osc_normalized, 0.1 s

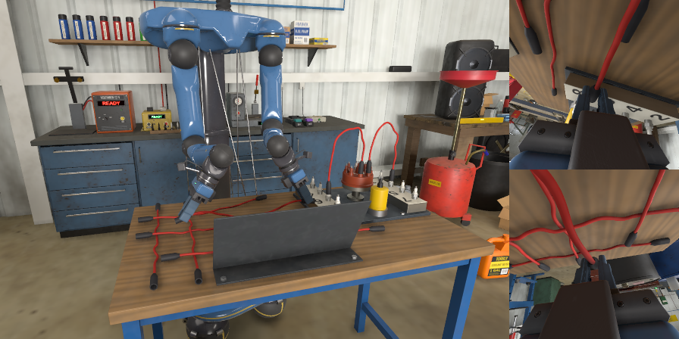R 449 -401 87, -13 -56 -82, 96 -26 3, 18. L 565 15 84, 26 41 -87, -94 30 -14, 18. Base. Camera 1309 -729 515, -78 54 -30, 57 82 0

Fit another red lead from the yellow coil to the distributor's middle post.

[0.089, 0.057, 0.049, 0.094, -0.040, 0.049, 1.00, -0.048, 0.035, 0.043, -0.089, -0.050, 0.116, 1.00, 0.000, 0.000, 0.000]
